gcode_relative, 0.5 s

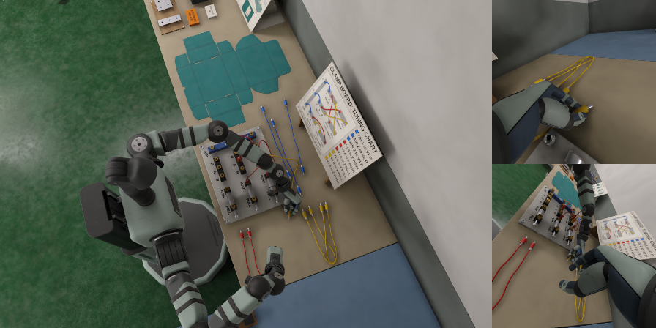R 400 -325 1003, 0 0 -100, 44 90 0, 13, tips 13 21 105, 13 58 106, 5 37 62, -8 34 55. L 554 -158 812, -36 -52 -77, -82 58 -1, 2, tips 13 -28 104, 13 -49 106, 6 -37 60, -8 -33 53. Base. Camera 317 -449 2408, 8 33 -94, 94 -33 -4

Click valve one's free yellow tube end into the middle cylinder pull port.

T2 G91 G1 X-7.6 Y5.9 Z58.5 A1.7 B-5.0 C-3.5 S0.0
T2 M100 (thumb) 0.0 6.6 2.5
T2 M100 (index) -1.2 -6.6 2.3
T2 M100 (middle) 0.1 -0.2 -4.3
T2 M100 (ring) 0.0 -0.1 -2.5
